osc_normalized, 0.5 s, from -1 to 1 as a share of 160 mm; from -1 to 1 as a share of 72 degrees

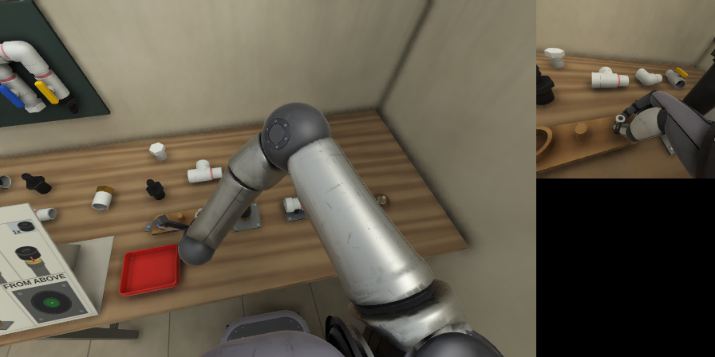R 435 124 36, 37 44 -82, 77 -64 0, 0, tips 13 31 104, 13 50 105, 5 37 55, -8 34 50. Base. Head -9 55. Camera 121 -11 624, 56 -9 -82, -16 -99 0

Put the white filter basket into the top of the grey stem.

[0.028, -0.001, 0.376, 0.001, 0.001, -0.040, 1.00, 0.000, 0.000, 0.000, 0.000, 0.000, 0.000, 0.001, 0.007, 0.002, 0.000, 0.006, -0.005, 0.000, 0.000, 0.000, 0.000, 0.000]
